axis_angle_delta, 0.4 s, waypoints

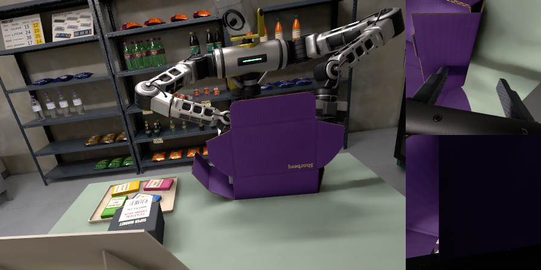R 454 -159 35, 65 -5 -75, 8 100 0, 3. L 456 119 129, 32 -22 -92, 8 98 -20, 76. Base. Camera 1125 -210 457, -93 -3 -35, 2 99 -15

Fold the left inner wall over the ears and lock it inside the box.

right position: -0.1 -0.2 -0.7; rotation: -0.15 -0.70 -0.70 0.5; gripper: 0.0
left position: -0.3 -4.7 -3.4; rotation: 0.92 -0.39 0.06 10.5; gripper: 7.6
base: 0.0 0.0 0.0
